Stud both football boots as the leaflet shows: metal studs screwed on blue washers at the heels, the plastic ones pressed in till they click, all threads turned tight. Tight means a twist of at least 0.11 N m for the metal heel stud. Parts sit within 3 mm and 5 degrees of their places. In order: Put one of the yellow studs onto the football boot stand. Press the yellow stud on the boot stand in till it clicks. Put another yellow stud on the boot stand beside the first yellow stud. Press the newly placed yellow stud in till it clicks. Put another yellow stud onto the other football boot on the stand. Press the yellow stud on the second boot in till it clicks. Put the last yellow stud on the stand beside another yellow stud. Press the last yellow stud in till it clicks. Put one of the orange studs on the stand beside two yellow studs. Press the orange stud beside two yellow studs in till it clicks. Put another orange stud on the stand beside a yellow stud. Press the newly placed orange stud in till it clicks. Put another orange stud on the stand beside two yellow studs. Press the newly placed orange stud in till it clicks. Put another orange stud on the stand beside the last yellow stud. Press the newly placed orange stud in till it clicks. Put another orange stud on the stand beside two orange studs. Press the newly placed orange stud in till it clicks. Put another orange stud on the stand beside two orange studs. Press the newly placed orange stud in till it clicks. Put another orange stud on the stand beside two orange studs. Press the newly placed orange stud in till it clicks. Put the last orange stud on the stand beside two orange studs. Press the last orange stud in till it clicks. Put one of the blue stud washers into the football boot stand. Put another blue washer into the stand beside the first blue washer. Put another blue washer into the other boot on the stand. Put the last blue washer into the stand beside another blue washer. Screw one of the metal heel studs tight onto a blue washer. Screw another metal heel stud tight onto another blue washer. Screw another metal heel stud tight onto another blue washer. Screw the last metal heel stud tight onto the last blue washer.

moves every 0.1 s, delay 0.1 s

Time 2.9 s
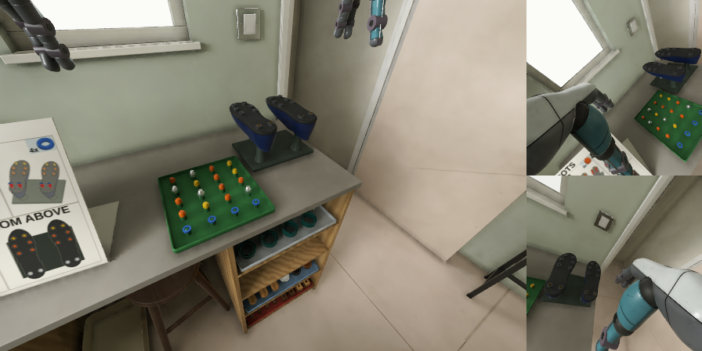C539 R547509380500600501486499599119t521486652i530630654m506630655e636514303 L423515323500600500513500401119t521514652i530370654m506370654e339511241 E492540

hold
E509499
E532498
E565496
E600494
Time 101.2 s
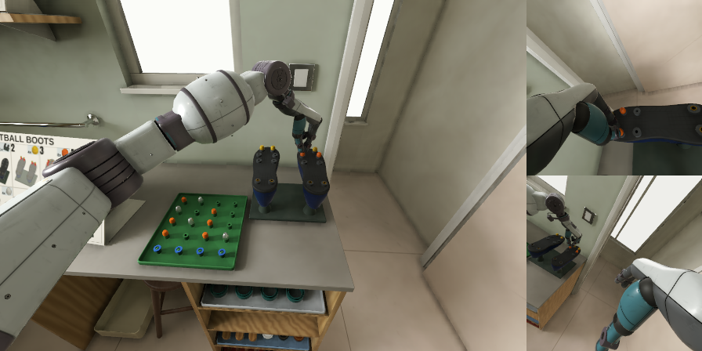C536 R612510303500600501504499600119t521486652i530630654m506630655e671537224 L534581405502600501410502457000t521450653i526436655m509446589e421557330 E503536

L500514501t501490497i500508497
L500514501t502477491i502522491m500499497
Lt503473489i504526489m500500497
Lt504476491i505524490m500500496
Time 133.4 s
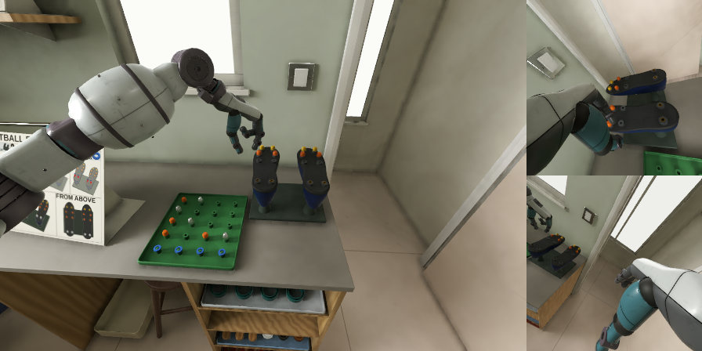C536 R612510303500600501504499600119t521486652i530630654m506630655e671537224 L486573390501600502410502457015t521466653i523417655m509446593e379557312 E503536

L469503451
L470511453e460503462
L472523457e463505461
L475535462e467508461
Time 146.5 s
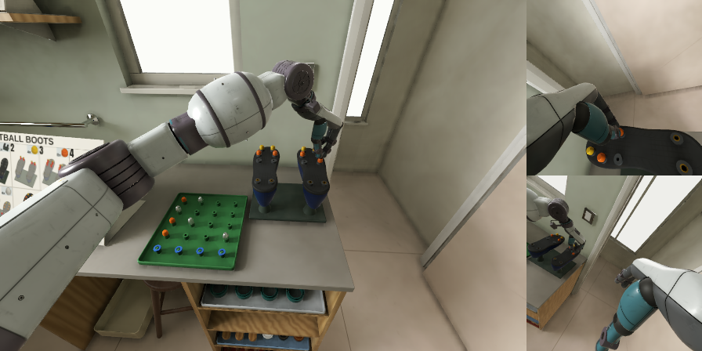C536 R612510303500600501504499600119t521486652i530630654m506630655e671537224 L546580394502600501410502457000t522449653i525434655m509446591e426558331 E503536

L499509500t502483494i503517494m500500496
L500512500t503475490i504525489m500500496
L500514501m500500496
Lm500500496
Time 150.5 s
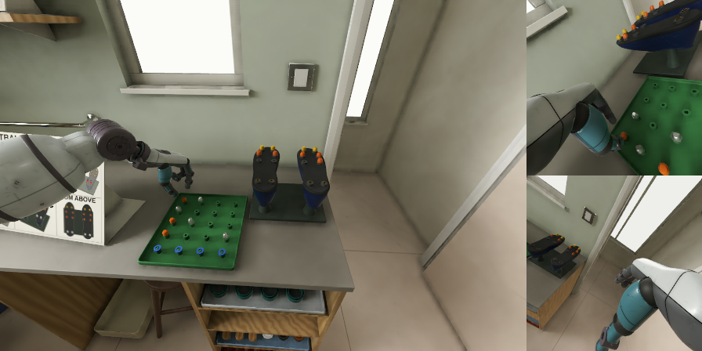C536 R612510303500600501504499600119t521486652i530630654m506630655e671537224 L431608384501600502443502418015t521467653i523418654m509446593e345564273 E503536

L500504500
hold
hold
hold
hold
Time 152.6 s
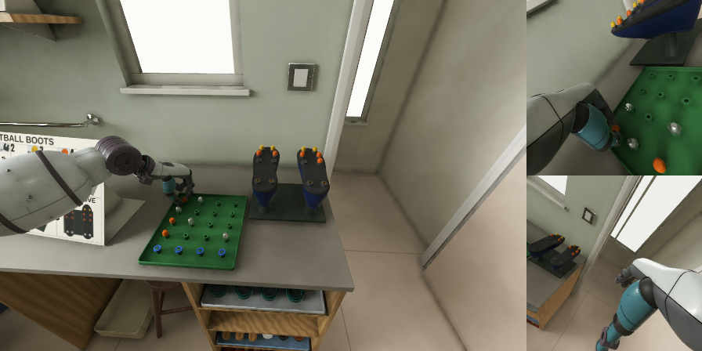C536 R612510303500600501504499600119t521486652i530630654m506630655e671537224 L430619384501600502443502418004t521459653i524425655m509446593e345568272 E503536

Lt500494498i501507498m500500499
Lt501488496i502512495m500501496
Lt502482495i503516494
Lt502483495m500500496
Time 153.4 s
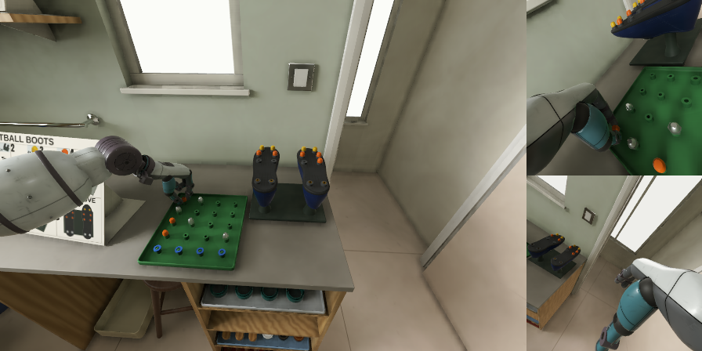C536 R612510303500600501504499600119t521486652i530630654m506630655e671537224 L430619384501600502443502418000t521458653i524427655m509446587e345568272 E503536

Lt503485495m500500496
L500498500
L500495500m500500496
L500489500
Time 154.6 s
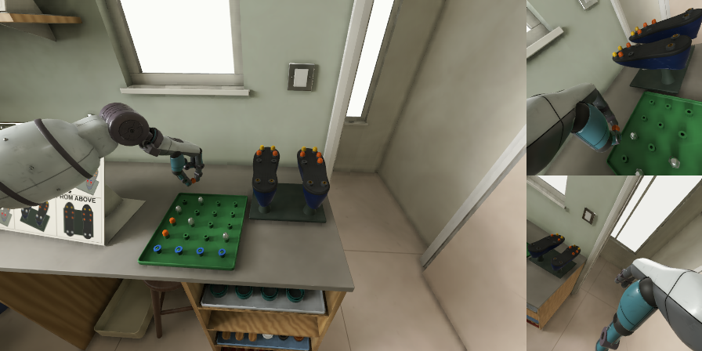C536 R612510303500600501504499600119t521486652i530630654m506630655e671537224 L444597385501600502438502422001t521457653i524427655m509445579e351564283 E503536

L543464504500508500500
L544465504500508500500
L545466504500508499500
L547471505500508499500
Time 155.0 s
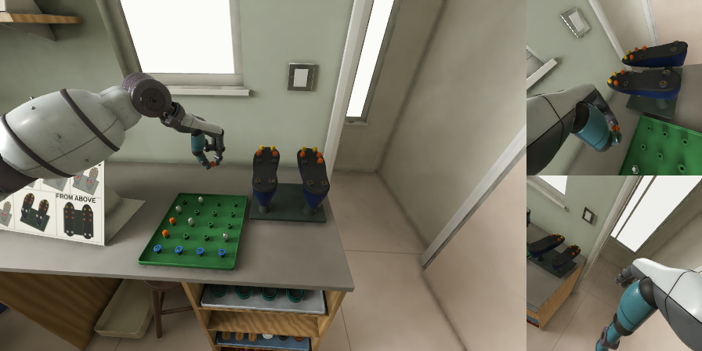C536 R612510303500600501504499600119t521486652i530630654m506630655e671537224 L460584387501600501431502428001t521457653i524427655m509445579e361560296 E503536

L551479505500509500500e535491532
L554488505500509500500e537492531
L555495505500508500500
L555500505500508500500
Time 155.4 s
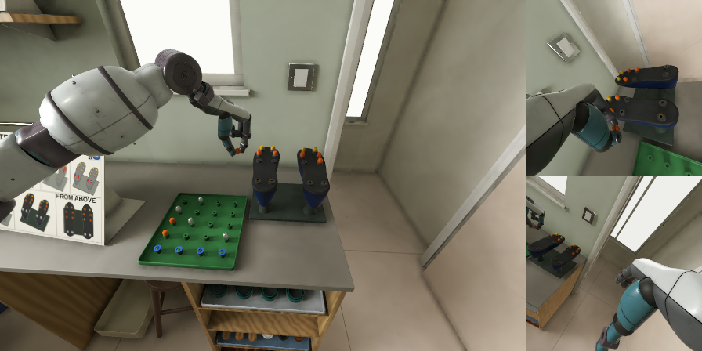C536 R612510303500600501504499600119t521486652i530630654m506630655e671537224 L480574389501600501422502437001t521457653i524427655m509445579e375557310 E503536

L556501506501508500500
L556502506501508500500e543500523
L556502505501507499500e542496521
L555502505501506499500e543497519
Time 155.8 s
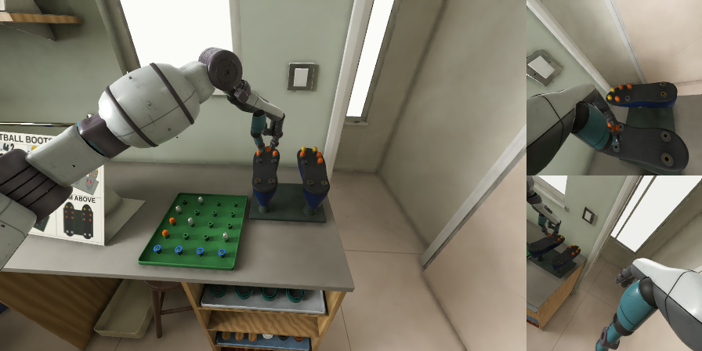C536 R612510303500600501504499600119t521486652i530630654m506630655e671537224 L503573391501600501415501447001t521457653i524427655m509445579e393557321 E503536

L553503505501506500500e544499517
L546506504500505500500e539501513
L535511503500503499500
L521516502501502499500
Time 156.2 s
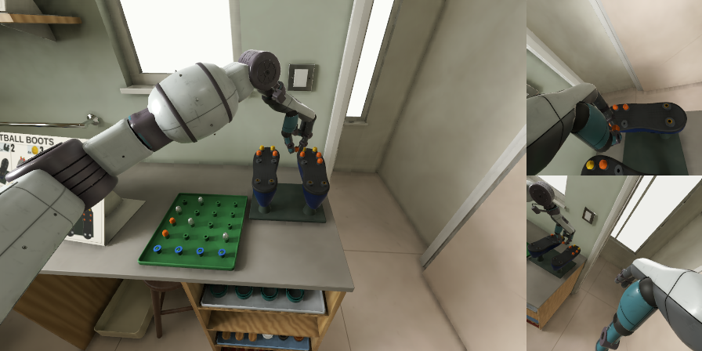C536 R612510303500600501504499600119t521486652i530630654m506630655e671537224 L526574394501600501411501455001t521457653i524427655m509445579e411556328 E503536

L509517501
L502514500
L499511500
L500507500
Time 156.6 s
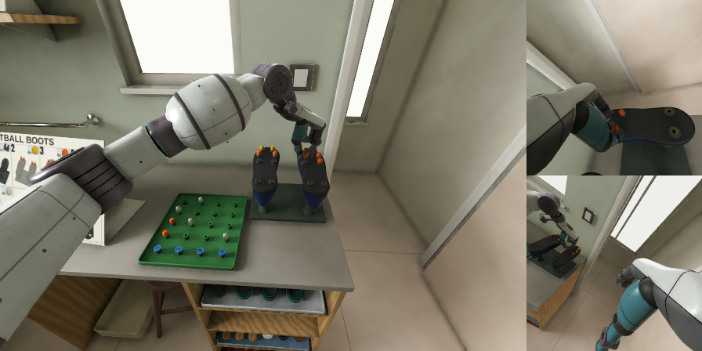C536 R612510303500600501504499600119t521486652i530630654m506630655e671537224 L534581394502600501410502457001t521457653i524427655m509445579e416559329 E503536

L500503500
hold
hold
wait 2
L500501501
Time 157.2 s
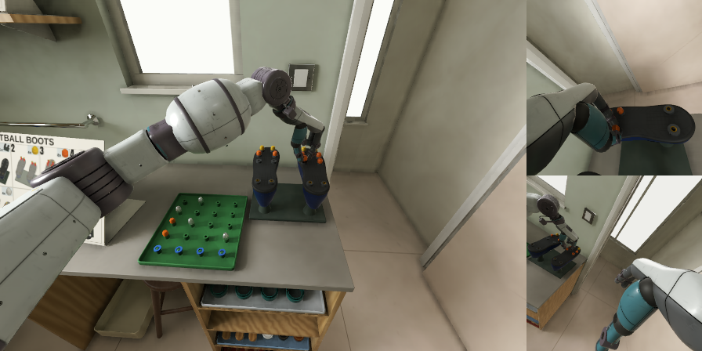C536 R612510303500600501504499600119t521486652i530630654m506630655e671537224 L534583394502600501410502457001t521457653i524427655m509445579e415561328 E503536

L500502501
L500503501
L500503500
L500504500
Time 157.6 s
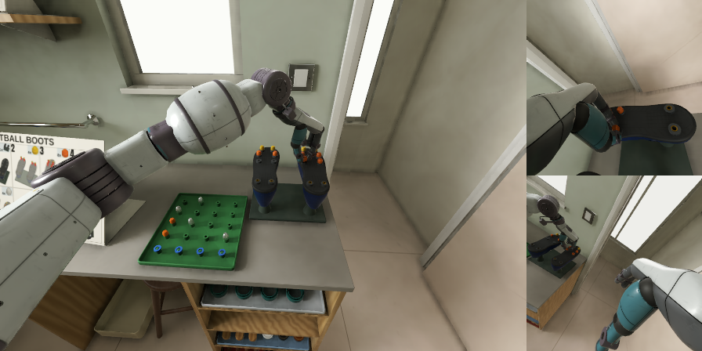C536 R612510303500600501504499600119t521486652i530630654m506630655e671537224 L534584395502600501410502457001t521457653i524427655m509445579e415561328 E503536

L500504500t504485496m500499500
hold
hold
Lt501492498i501508498
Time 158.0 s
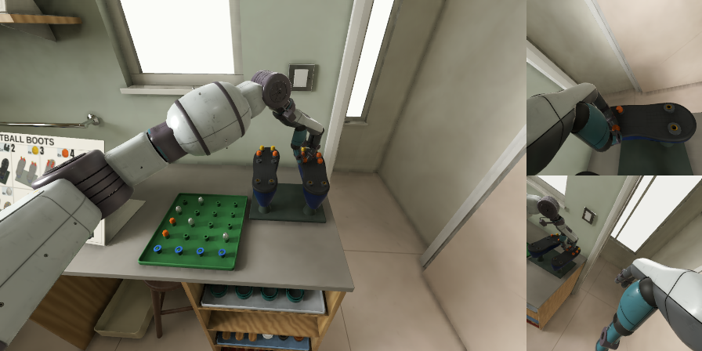C536 R612510303500600501504499600119t521486652i530630654m506630655e671537224 L534585395502600501410502457002t522458653i524427655m509444579e415562328 E503536

Lt499500500i500501500m500501500
Lt499500500i500499500
Lt500500499
Lt500500499i500499499
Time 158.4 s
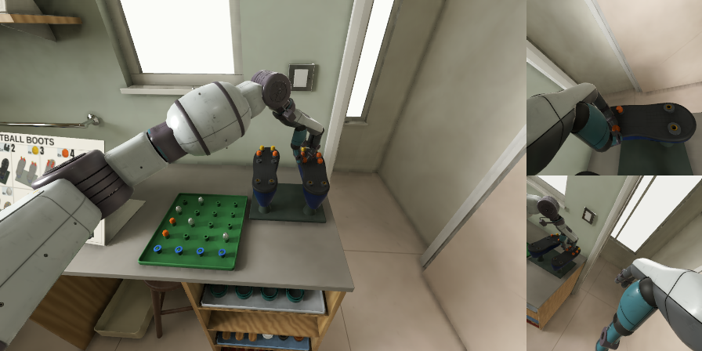C536 R612510303500600501504499600119t521486652i530630654m506630655e671537224 L534585395502600501410502457004t522459653i524426655m509445579e415562328 E503536

Lt500501500i500498500
Lt500505500i499494500m500500501
Lt500506500i499492500m500502504
Lt500504500i499492500m500501509
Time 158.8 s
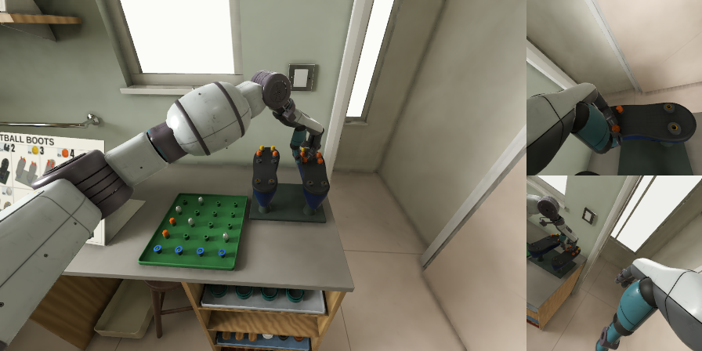C536 R612510303500600501504499600119t521486652i530630654m506630655e671537224 L534585395502600501410502457008t522463653i524424654m509445580e415562328 E503536

Lt500501500m500501506
Lt500499500i499496500
Li499498501m500500503
L500497500
L500493500m500500503
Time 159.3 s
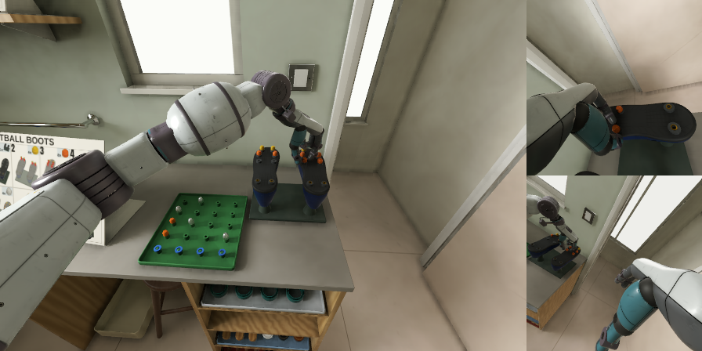C536 R612510303500600501504499600119t521486652i530630654m506630655e671537224 L534585395502600501410502457012t522464653i523417654m509447587e415562328 E503536

L501489500i500502500m500500503
L501487500i501503500
L501489500m500499502
Li500502500m500499502
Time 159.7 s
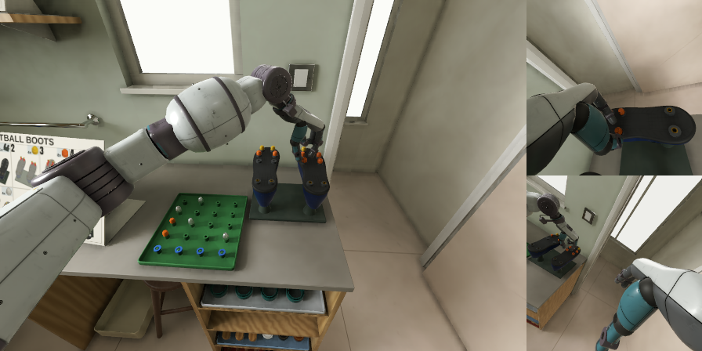C536 R612510303500600501504499600119t521486652i530630654m506630655e671537224 L534581394502600501410502457012t522464653i523418655m509447591e416560328 E503536

hold
hold
hold
Li501503500
Lt500496500i501506500
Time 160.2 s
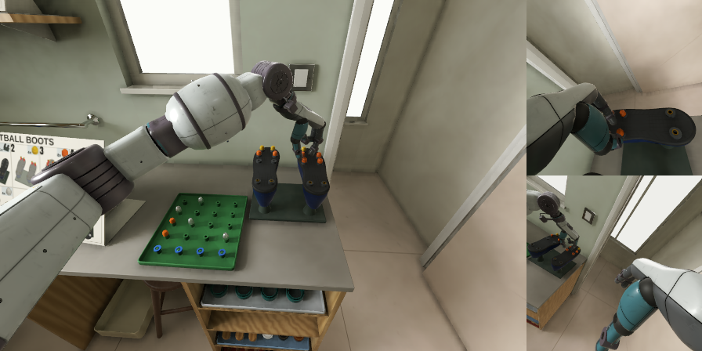C536 R612510303500600501504499600119t521486652i530630654m506630655e671537224 L534580395502600501410502457011t522464653i523420655m509446593e416559329 E503536

Li501506500
Li501506500
Lt500497500i501506500
Lt499497500i500506500
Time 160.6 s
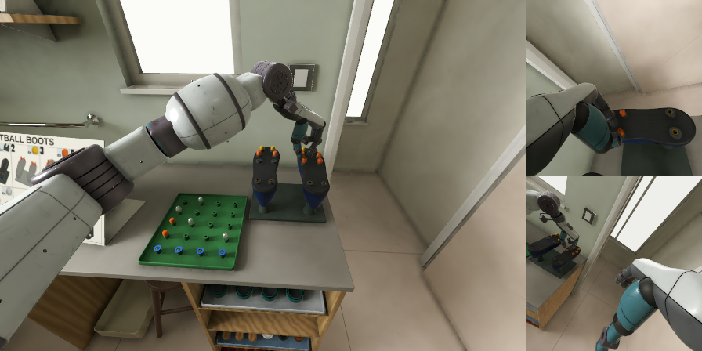C536 R612510303500600501504499600119t521486652i530630654m506630655e671537224 L534580395502600501410502457005t522461653i524426655m509446593e416559329 E503536

Lt499496500i500506500
Lt500496500i501505499
Lt500496500
Lt500496500
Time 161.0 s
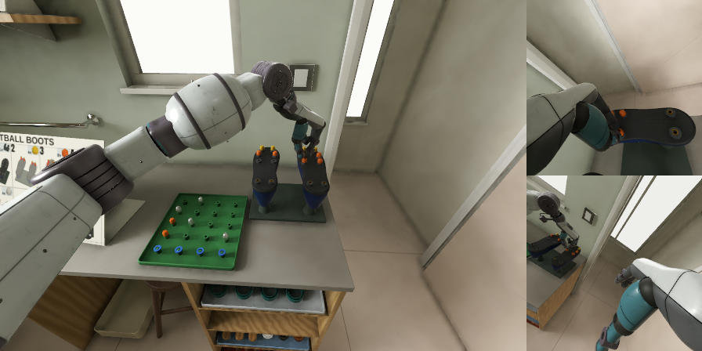C536 R612510303500600501504499600119t521486652i530630654m506630655e671537224 L534580395502600501410502457000t521457653i525434655m509446593e416559329 E503536

Lt500496500i499500500
L500503500t500496500
L500506501t500496500
L500508501t500498499i500502499e499500500
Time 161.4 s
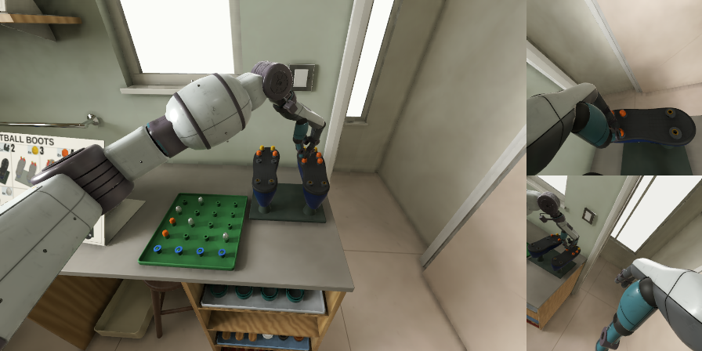C536 R612510303500600501504499600119t521486652i530630654m506630655e671537224 L534580395502600501410502457000t521453653i525434655m509446593e416560329 E503536

L500509500t501490496i502511496m500500498
L500511500t502480492i503520492m500501496
L500513501t503475490i505526489
Li505525489m500500496
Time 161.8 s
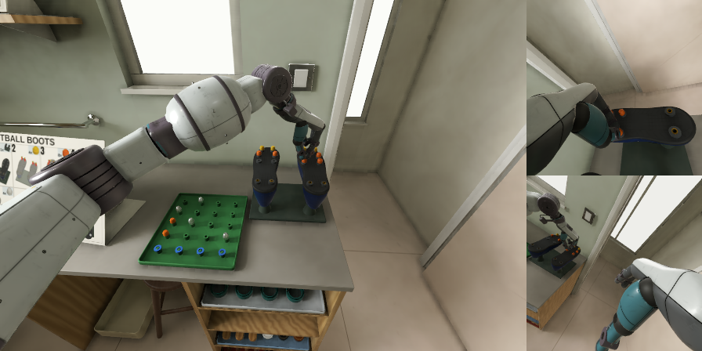C536 R612510303500600501504499600119t521486652i530630654m506630655e671537224 L534581395502600502410503457000t521450652i525435655m509446591e416560329 E503536

L500512501499500501500m500500496
Lm500500496
Lm500500496
L499511500m500500497
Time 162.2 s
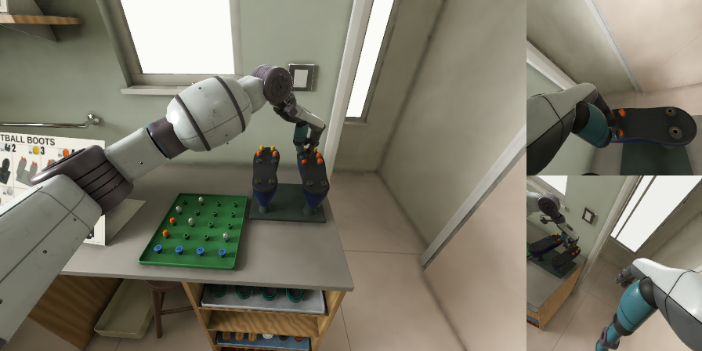C535 R612510303500600501504499600119t521486652i530630654m506630655e671537224 L534581395502600501410503457000t521450652i525437654m509447586e416560329 E503536

L499505500t503486494i503514494m500500501
L499497501t501503499i499494499m500500506
L499490500t501515501i498483500m500500508
L496484498t500516502i497482501m499499507
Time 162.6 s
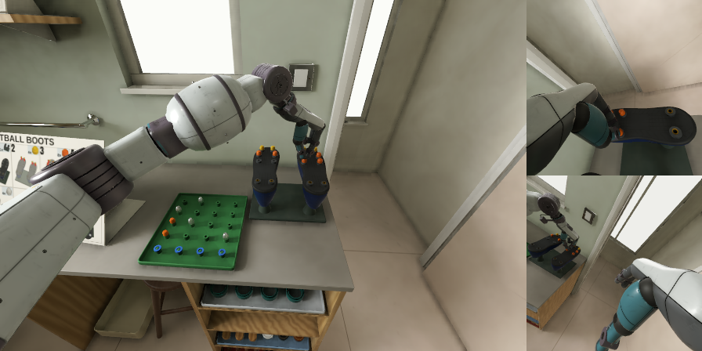C536 R612510303500600501504499600119t521486652i530630654m506630655e671537224 L534581395502600501410502457000t521450652i526435654m509447586e416559329 E503536

L485483494i498487501
L473485491m500499502
L460491488e462498488
L451496485
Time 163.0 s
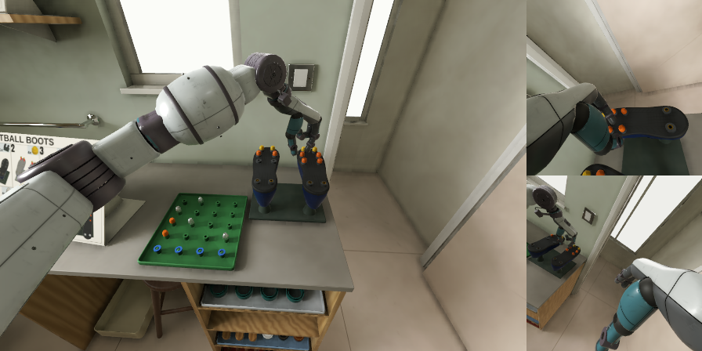C536 R612510303500600501504499600119t521486652i530630654m506630655e671537224 L528575393502600501410502457014t521466654i523418655m508446593e411557328 E503536

L445498483
L445498482
L445499482e453502475
L445499482e454500473
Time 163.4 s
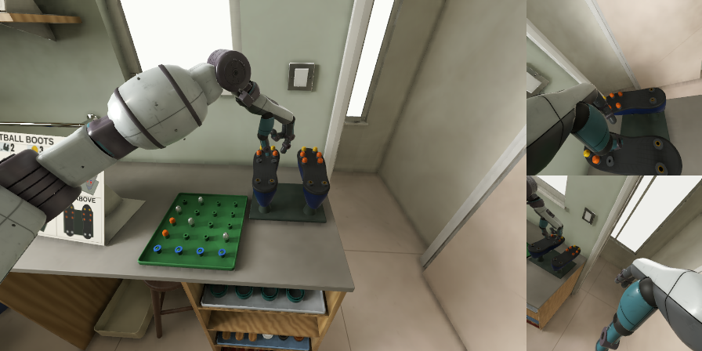C536 R612510303500600501504499600119t521486652i530630654m506630655e671537224 L507573386502600502410502457015t521466654i523418655m509445593e392558319 E503536

L445499483e456500471
L445500483e459501470
L445505483e459502467
L446511483e460504464
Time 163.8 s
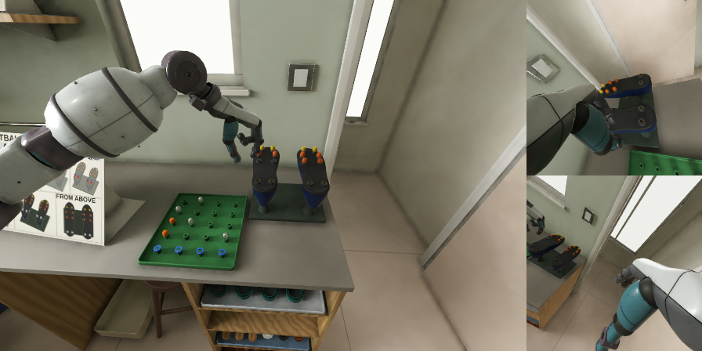C536 R612510303500600501504499600119t521486652i530630654m506630655e671537223 L484573378502600502410502457015t521466654i523418655m509445593e373559307 E503536

L449520484e462506462
L452526485e465507461
L453532485e468507461
L454531485e470504460
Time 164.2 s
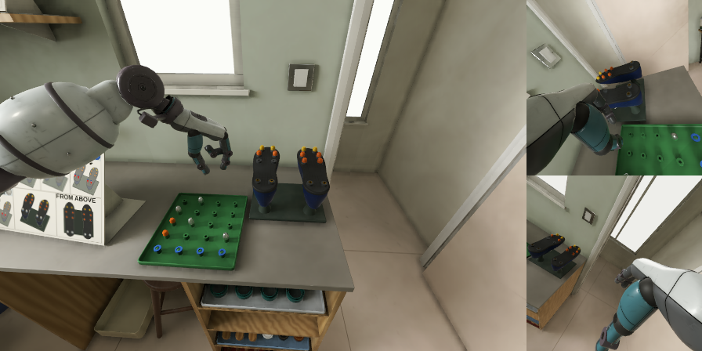C536 R612510303500600501504499600119t521486652i530630654m506630655e671537224 L463580372502600502410502457015t521466654i523418655m509445593e357561291 E503536

L455533485e472502460
L455532486
L456533486
L459531487
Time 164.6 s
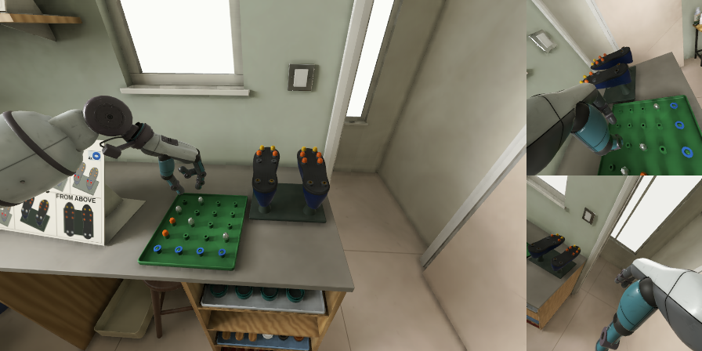C536 R612510303500600501504499600119t521486652i530630654m506630655e671537224 L447592366502600501410502457015t521466654i523418655m509445593e345562274 E503536

L467530489
L477526492
L487522496
L494519499
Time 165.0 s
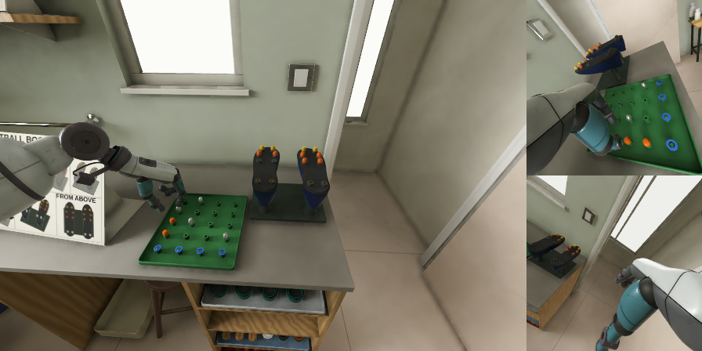C536 R612510303500600501504499600119t521486652i530630654m506630655e671537224 L431605361502600501410502457015t521466654i523418655m509445593e338562262 E503536

L499514500
L500510500
hold
hold
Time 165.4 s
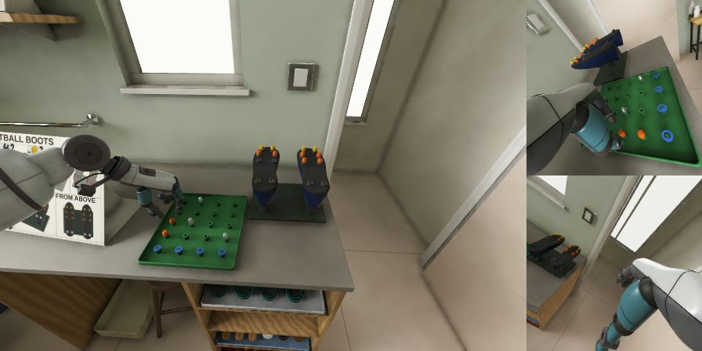C536 R612510303500600501504499600119t521486652i530630654m506630655e671537224 L429612360502600501410502457015t521466654i523418655m509445593e338563260 E503536

hold
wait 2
L501507500t500497500i500501500
L502513500t500498500i500502500
L501515500e500501500
